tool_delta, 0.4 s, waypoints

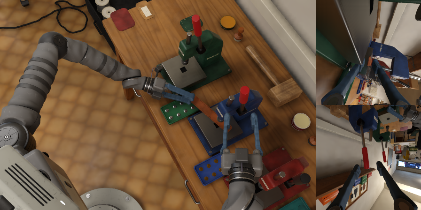R 240 868 319, 13 23 96, -97 21 8, 55. L 141 1240 548, 95 21 -25, 20 -98 -6, 24. Camera 1290, 1 92 39, 100 -1 0

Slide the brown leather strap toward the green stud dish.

R500500500 L474523421499499500535
